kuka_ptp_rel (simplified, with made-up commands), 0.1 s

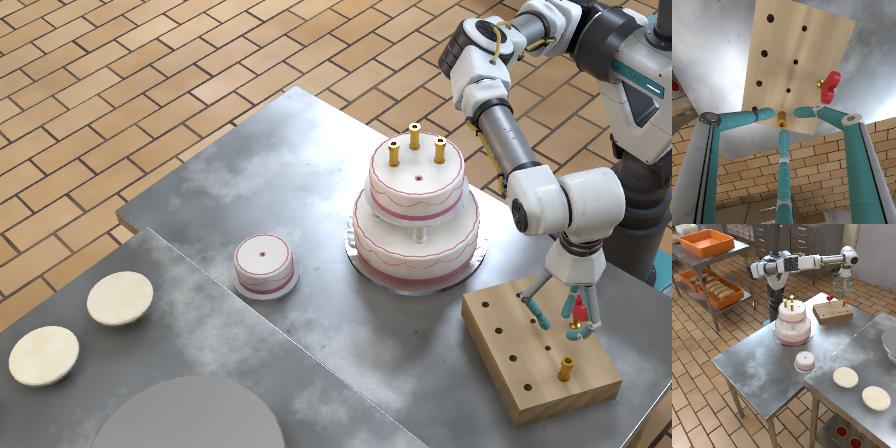R joints 126 -10 -102 58 -62 89 103, 547 233 176, -1 0 -100, -80 60 1, 32, tips 0 -22 199, 20 11 200, -19 11 199. Torso joints 185. Base. Camera 1246 674 1292, -37 -56 -74, -80 60 -6

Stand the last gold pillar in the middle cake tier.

PTP_REL {A1 -0.36, A2 -1.07, A3 -0.24, A4 -1.21, A5 -0.23, A6 -0.21, A7 -0.15}
GRIP(31.8)
